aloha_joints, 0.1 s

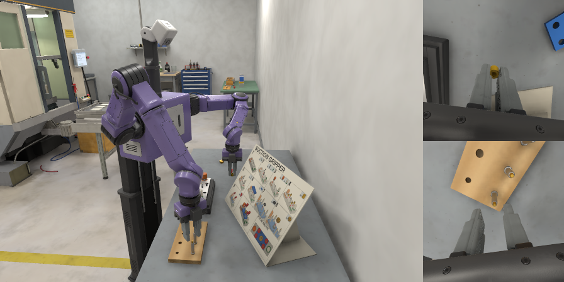R joints 143 17 -4 113 -14 -34 41, 451 -326 103, 0 0 -100, 44 90 0, 29. L joints 90 57 73 132 -74 -93 38, 357 168 87, 0 1 -100, 91 41 0, 12. Torso joints 821. Base. Camera 887 -926 689, -48 81 -34, 86 50 -2
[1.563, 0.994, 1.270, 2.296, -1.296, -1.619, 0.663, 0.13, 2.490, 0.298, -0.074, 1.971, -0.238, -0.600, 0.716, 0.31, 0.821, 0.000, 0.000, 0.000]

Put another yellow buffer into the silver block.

[1.559, 0.765, 1.285, 2.279, -1.279, -1.624, 0.873, 0.00, 2.476, 0.300, -0.073, 1.966, -0.242, -0.589, 0.713, 0.31, 0.825, 0.000, 0.000, 0.000]
